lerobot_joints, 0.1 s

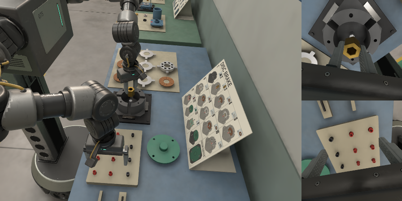R joints 113 60 -128 113 -69 4 47, 446 -435 116, 0 0 -100, -100 -5 0, 110. L joints 102 -11 -110 87 -68 13 131, 466 -65 117, 0 0 -100, -84 -54 0, 32. Torso joints 786. Base. Camera 583 -790 769, -2 72 -70, 99 9 6
{"right_j1.pos": 113.2, "right_j2.pos": 59.6, "right_j3.pos": -128.0, "right_j4.pos": 112.7, "right_j5.pos": -69.2, "right_j6.pos": 3.7, "right_j7.pos": 47.2, "right_grip.pos": 100, "left_j1.pos": 101.8, "left_j2.pos": -11.3, "left_j3.pos": -110.5, "left_j4.pos": 86.5, "left_j5.pos": -67.9, "left_j6.pos": 12.9, "left_j7.pos": 131.0, "left_grip.pos": 29, "t1.pos": 785.8, "forward.pos": 0.0, "left.pos": 0.0, "turn_left.pos": 0.0}

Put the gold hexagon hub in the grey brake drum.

{"right_j1.pos": 113.2, "right_j2.pos": 59.6, "right_j3.pos": -128.0, "right_j4.pos": 112.7, "right_j5.pos": -69.2, "right_j6.pos": 3.7, "right_j7.pos": 47.2, "right_grip.pos": 100, "left_j1.pos": 100.9, "left_j2.pos": -11.5, "left_j3.pos": -111.0, "left_j4.pos": 86.0, "left_j5.pos": -67.6, "left_j6.pos": 12.2, "left_j7.pos": 130.8, "left_grip.pos": 20, "t1.pos": 785.7, "forward.pos": 0.0, "left.pos": 0.0, "turn_left.pos": 0.0}
